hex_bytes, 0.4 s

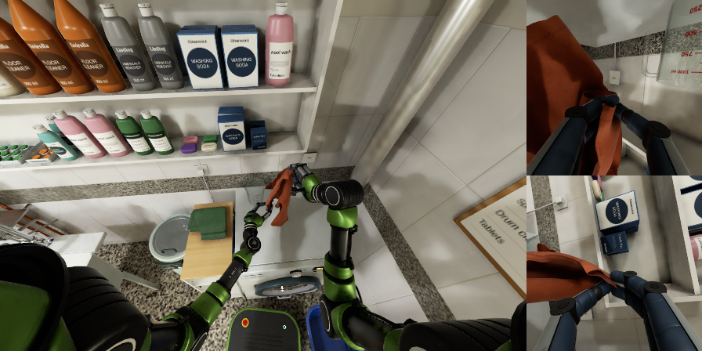R 114 477 460, -41 14 90, 7 -98 19, 0, tips 0 -9 143, 12 3 146, -12 2 145. L 27 775 493, 61 8 79, -78 -8 62, 0, tips 0 4 145, 12 -2 147, -12 -5 147. Base. Head 5 48. Camera 1822, 0 75 67, 100 0 0

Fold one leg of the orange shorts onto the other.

5DC7D267377073AA79FFF8008008008008008008008008006D87946FD8668EF98FFFA800800800800800800800800800800800800800800
